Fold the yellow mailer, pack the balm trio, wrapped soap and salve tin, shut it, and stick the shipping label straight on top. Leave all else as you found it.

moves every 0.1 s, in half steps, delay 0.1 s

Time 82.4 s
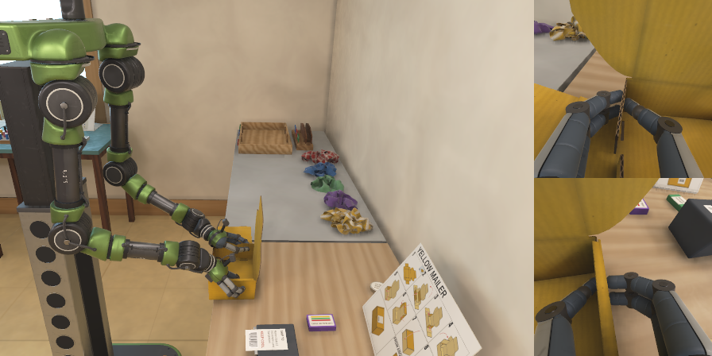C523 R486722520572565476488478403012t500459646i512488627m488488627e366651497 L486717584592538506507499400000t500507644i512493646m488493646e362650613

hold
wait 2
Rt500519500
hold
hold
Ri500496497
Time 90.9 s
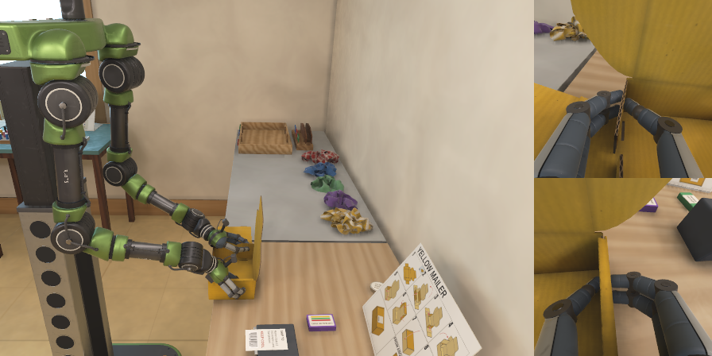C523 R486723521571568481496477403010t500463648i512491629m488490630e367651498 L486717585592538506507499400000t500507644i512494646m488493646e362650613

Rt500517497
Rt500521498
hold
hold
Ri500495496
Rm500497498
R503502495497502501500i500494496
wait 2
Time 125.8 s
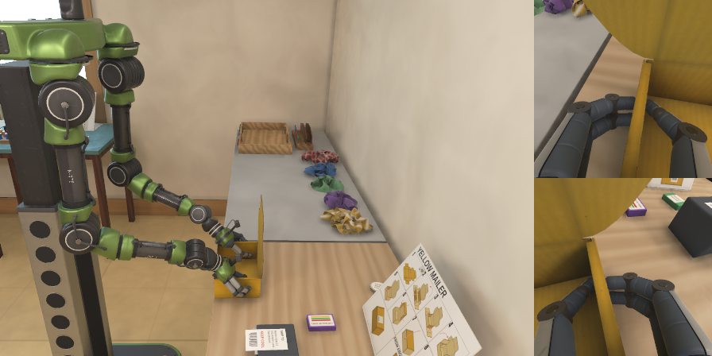C523 R491723522571564470479479405014t500456648i512487626m488487629e372651498 L487722592573561531524520405011t500537646i512508629m488509629e367651613

R501508494495498502500
R501504494495498506500
R501502494
hold
hold
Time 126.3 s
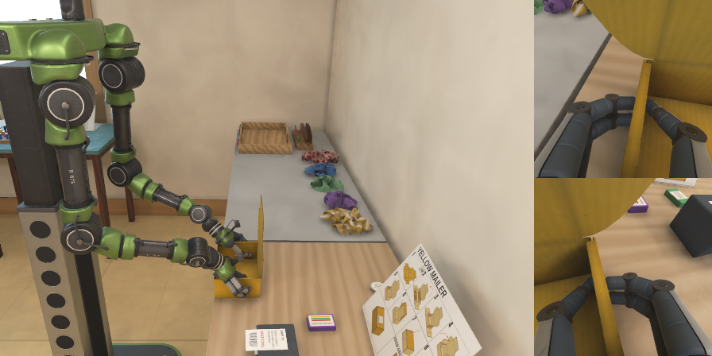C523 R491723522568567470481477405014t500455647i512487625m488486629e373651498 L487722592573561531524520405011t500537646i512508629m488509629e366651613

Rt500505500
hold
hold
R498502495499502497500t500503500i500499499m500499499 L499508502504498497500t500496500i500502499m500502499
R498498495498502495500t500501500i500500501m500501500 L499504502504496497500t500501500i500501500m500501500
R497496496499502493500t500499500i500502500 L497502501504494495500t500502500i500499500m500499500
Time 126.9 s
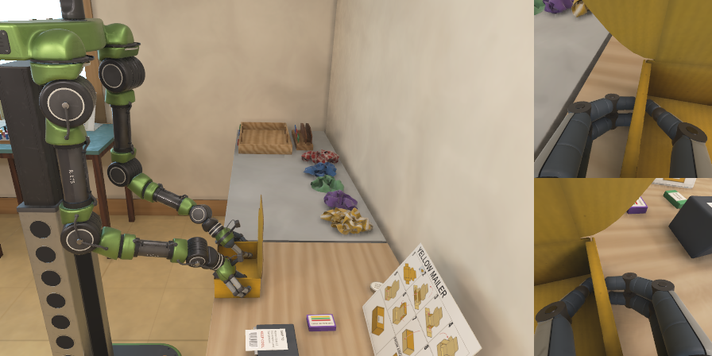C523 R491723521569566469480476405016t500454647i512487625m488486628e373651498 L487722592573561531524520405011t500537646i512508629m488509629e366651613

R499494497499500493500t500498500i500503501m500503501 L498500499504494495500t500502500i500497501m500497501
R499494497500500491500t500497501i500504501m500504502 L498498499503494495500t500503500i500496501m500496501
R498492499498500490500t500491500i500517509m500518508 L498496499503494495500t500507500i500483508m500483508
R498492499498502490500t500479498i500537517m500540515 L497492501503494495500t500516499i500465514m500465514
R497492501498502490500t500473496i500551520m500552517 L496492500502494496500t500521499i500456514m500455515
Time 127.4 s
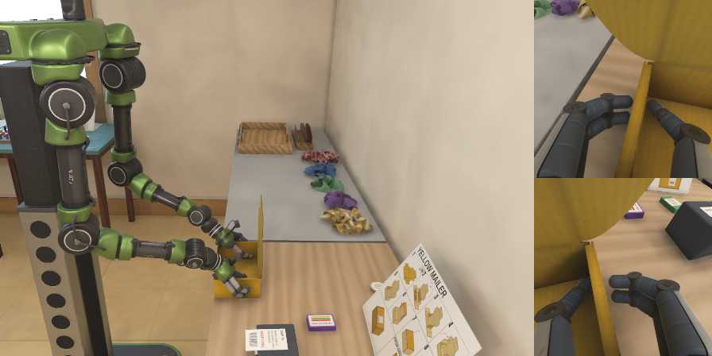C523 R491722521572562469479477405033t500447648i512497631m488496633e371651498 L487722591572559535528521406027t500543646i512499634m488499634e366651613

R496492500500500491500t500471491i500557513m500558511 L496490500502494496500t500523499i500453509m500455510
R496490500t500472486i500552505m500549504 L496490500t500522499i500456504m500455504
R493478496502498501500t500473483i500545494m500541495 L494482499510508498500t500525493i500461500m500461500
R492464494502498510500t500481487i500537486m500537486 L491476500521522499500t500528486i500465492m500464492
R488454492503496517500i500533481m500535481 L488470503527532500500t500528482i500469486m500469486
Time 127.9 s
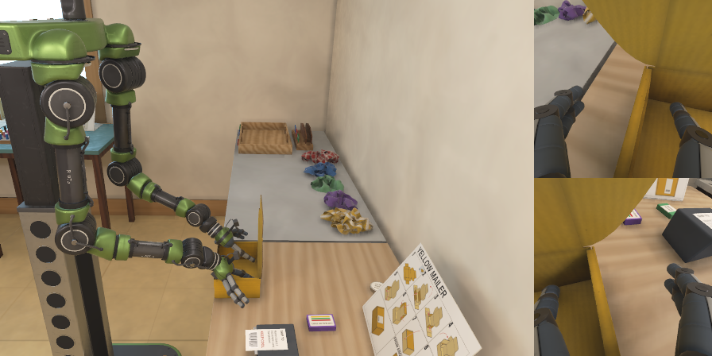C523 R491719521574560469478478405126t500403632i512573646m488571646e369651497 L486719592573557537529524407126t500579642i512432647m488432647e365651614

R486450491504496520500i500524485m500526484 L488468503529536501500i500471483m500470483
R485450490504496520500 L488466503529538501500i500479487m500479487
R486450491504496520500 L488468503529538501500t500504497
R486450491504496520500 L488468501530538499500
R487450489505496522500 L490468497531538500500
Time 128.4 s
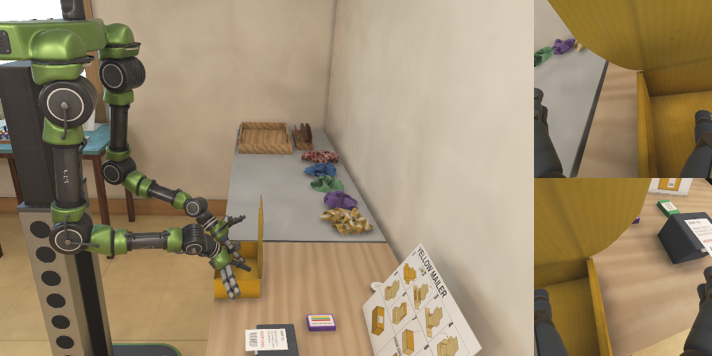C523 R488709519566570473484478404126t500397627i512602629m488600630e366651497 L484712592582550528504543410126t500601628i512398629m488398630e360650615

R487450489505496522500 L490470488533536501500
R489450490505496522500 L493470479536532500500
R490454488504494520500 L493472472536530500500
R494460481504494520500 L494472471538530500500
R504472469503492517500 L493472470538530500500
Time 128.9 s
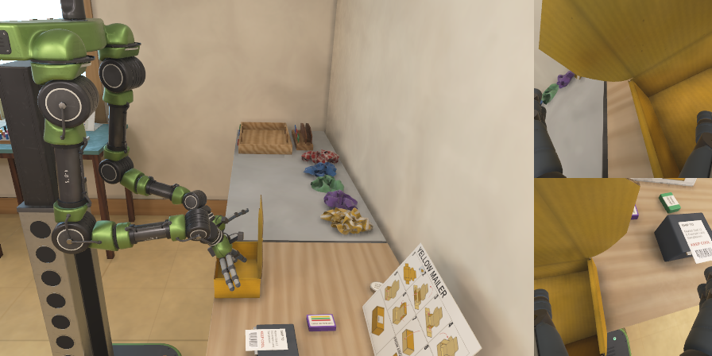C523 R485699517555580478491479403126t500397627i512602629m488600630e368651498 L483706588588544518483564425126t500602627i512398629m488398629e357649616

R516484454503492517500 L493472470538530500500
R522494446502490514500 L493472470538530500500
R524498443502488514500 L494474471538530500500
R524500441504488515500 L496476467538530500500
R526498442504488515500 L499480466538528500500
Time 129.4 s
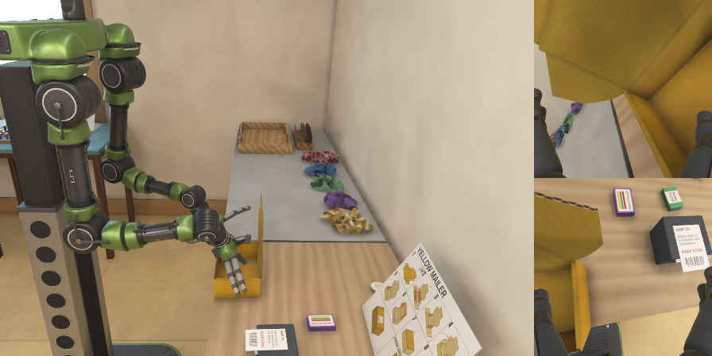C523 R489697507547586483501480402126t500397627i512602629m488600630e375651500 L482700582591541510469581451126t500602627i512398629m488398629e358650617

R524500441502490514500 L500486462539526501500
R524498441502488514500 L503492462541524502500
R524498441502488514500 L506498461543522503500
R524498441502488514500 L510502461540520504500
R524500443502490514500 L518528469531516509500
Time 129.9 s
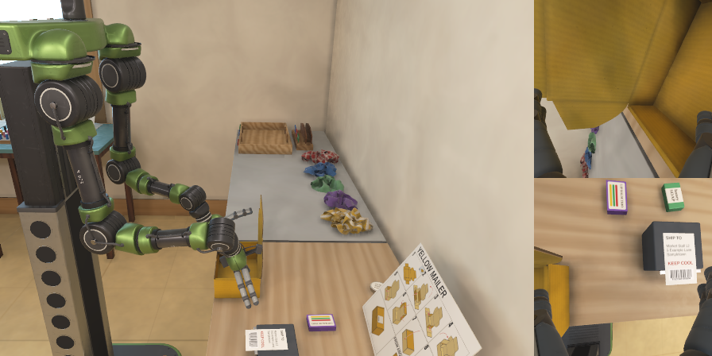C523 R494697495539591489511484402126t500397627i512602629m488600630e388651498 L483698574592540505461591483126t500602627i512398629m488398629e363650617

R524500443502490514500 L526554479522512511500
R525498443504488515500 L521562493
R524498445503488512500 L512552497
R517496461502492510500 L502530501
Lt500501499
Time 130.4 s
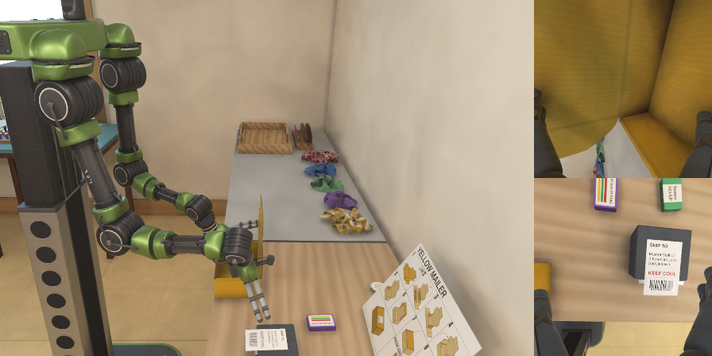C523 R500697483531595494521487403126t500397627i512602629m488600630e402648493 L487707570590544504456590498126t500601628i512398629m488398629e372651612

hold
Lt500506495
R502500501 Lt500507494
Lt500508493
R522504506498494504500 Lt500508493
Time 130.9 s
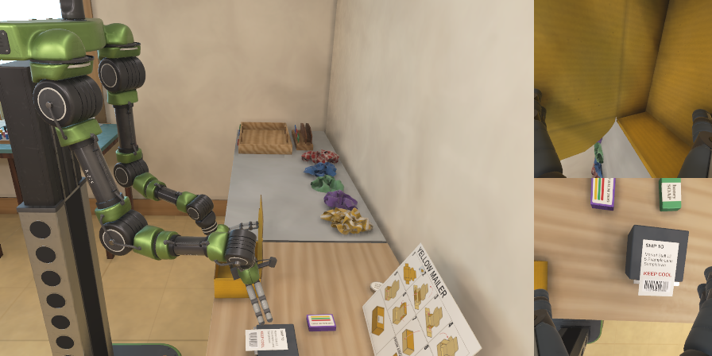C523 R500697482529596494522488403126t500397627i512602629m488600630e405647492 L487708570588547504453588498126t500599630i512398629m488398629e373651612

R557510516497486510500 Lt500509492
R590516526496476513500 Lt500510491
R608520530494470517500
R595522546494468517500 Lt500510490
R566518574495468515500 Lt500510490
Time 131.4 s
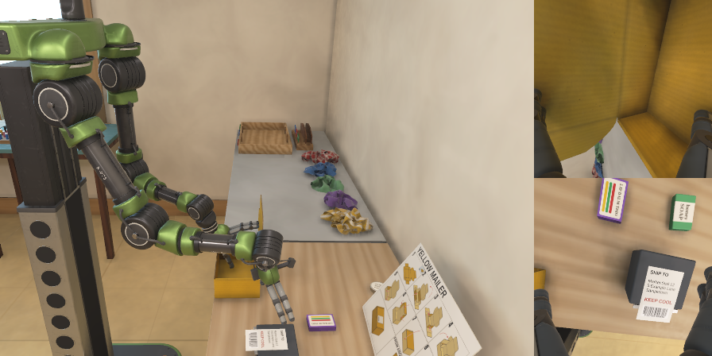C523 R514701485522597495536488407126t500397627i512602629m488600630e421641490 L487707570589546504454589498126t500600630i512398629m488398629e373651612

R521514584496474509500 Lt500510489
R481504566 Lt500511489
R456498536497496496500 Lt500511488
R446492511497502492500
R443490499496504489500 Lt500511488
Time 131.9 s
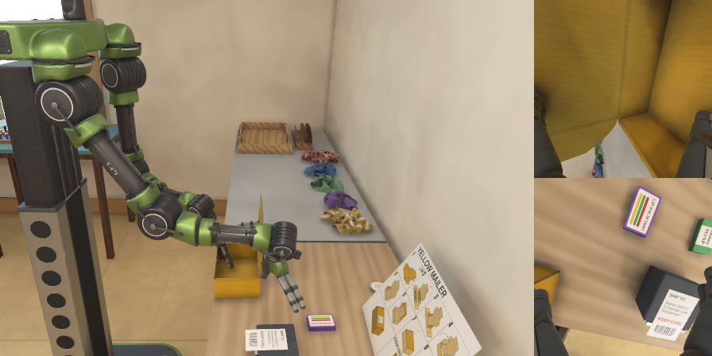C523 R516702498518598495548487413126t500397627i512602629m488600630e430636494 L488707570589546504454589498126t500602629i512398629m488398629e373651612

R440490495496506489500t500499499 Lt500511487
R435486497496510485500t500498498 Lt500510487
R430480502496518480500t500497497 Lt500510487m500500499
R425474508494526475500 Lt500510487
R424468514495532473500t500496496 Lt500508488
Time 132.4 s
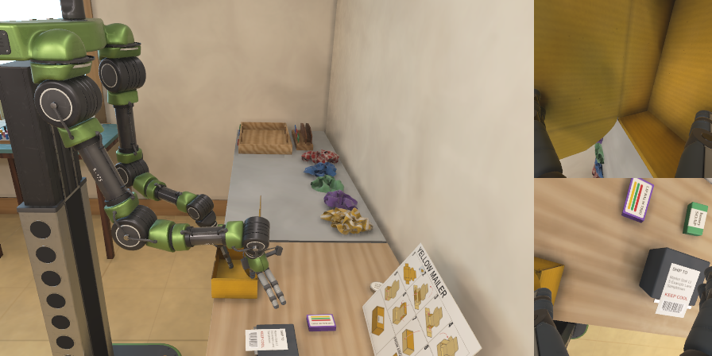C523 R504699497529595490538479410126t500400629i512602629m488600630e411645496 L487707570589546503454589498126t500602629i512397628m488398629e373651612

R426468524498536472500t500495495 Lt500507489
R431468531501538471500t500495495 Lt500508488i500501500m500497498
R441474538503538470500t500495495 Lt500510487m500497498
R453478546509538469500
R471484555509532467500t500495495 Li500498499
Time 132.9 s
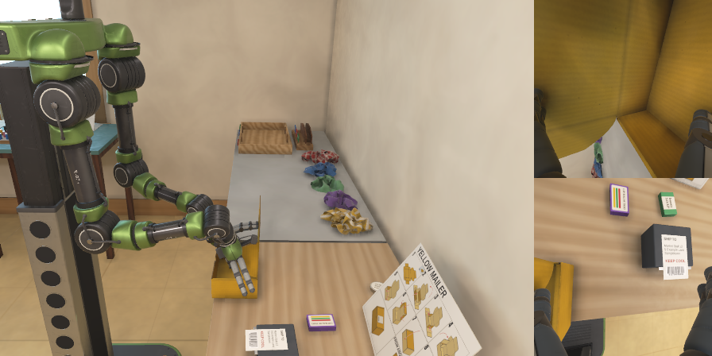C523 R490693502543588479508473404126t500399628i512602629m488600630e384651500 L487707570588547504453588498126t500601629i512400630m488398628e373651612

R492490563510524465500t500494494 Lt500510488
R517496566509516464500 Lt500517484
R542498565505508467500 Lt500518482
R556500554502502472500t500493493 Lt500516482i500501500
R558500541502500479500t500492493 Lt500515482
